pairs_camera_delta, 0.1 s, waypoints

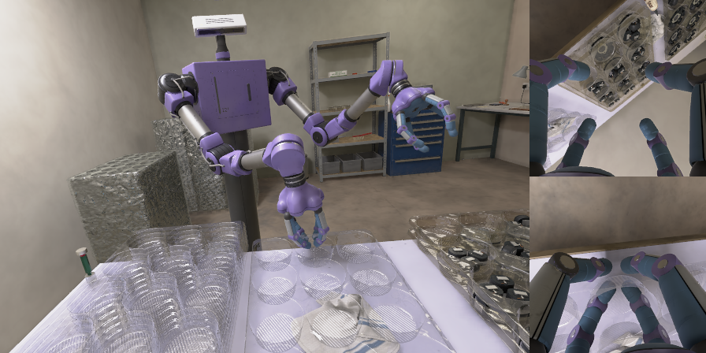R 135 184 781, 28 92 29, 62 5 -78, 25, tips 0 -24 179, 22 -3 179, 0 20 178, -19 3 178. L 518 -120 809, 33 86 -38, 94 -29 18, 100, tips 0 60 179, 60 0 179, 0 -60 179, -60 0 179. Camera 462, -11 -95 -29

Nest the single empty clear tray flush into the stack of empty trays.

R: position x=+0 y=-1 z=+0 rotation rx=+0.8 ry=+0.1 rz=-0.4 grip=+13 thumb thumb_x=+0 thumb_y=-5 thumb_z=+0 index index_x=+7 index_y=+4 index_z=+0 middle middle_x=+0 middle_y=+6 middle_z=+0 ring ring_x=-9 ring_y=-2 ring_z=+1 | L: position x=+0 y=+0 z=+0 grip=-1 thumb thumb_x=+0 thumb_y=-1 thumb_z=+0 index index_x=+1 index_y=+0 index_z=+0 middle middle_x=+0 middle_y=+1 middle_z=+0 ring ring_x=+0 ring_y=+0 ring_z=+0
